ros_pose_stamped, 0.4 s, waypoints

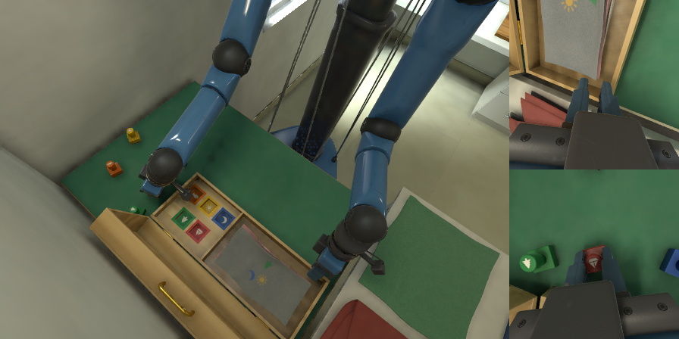R 671 -190 48, 16 -41 -90, -94 -35 0, 23. L 570 323 93, 37 0 -93, -93 1 -37, 18. Base. Camera 757 223 804, -39 -25 -89, -63 78 6
right_pose: {position: {x: 0.6708, y: -0.1896, z: 0.0480}, orientation: {x: 0.801, y: -0.556, z: 0.185, w: 0.126}}
right_gripper: {position: 0.0225}
left_pose: {position: {x: 0.5697, y: 0.3227, z: 0.0930}, orientation: {x: -0.692, y: 0.697, z: -0.132, w: 0.132}}
left_gripper: {position: 0.0176}
base: {forward: 0.0000, left: 0.0000, turn_left: 0.000}

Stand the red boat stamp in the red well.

right_pose: {position: {x: 0.6710, y: -0.1892, z: 0.0531}, orientation: {x: 0.802, y: -0.555, z: 0.181, w: 0.126}}
right_gripper: {position: 0.0002}
left_pose: {position: {x: 0.5698, y: 0.3228, z: 0.0923}, orientation: {x: -0.692, y: 0.697, z: -0.132, w: 0.132}}
base: {forward: 0.0000, left: 0.0001, turn_left: 0.000}
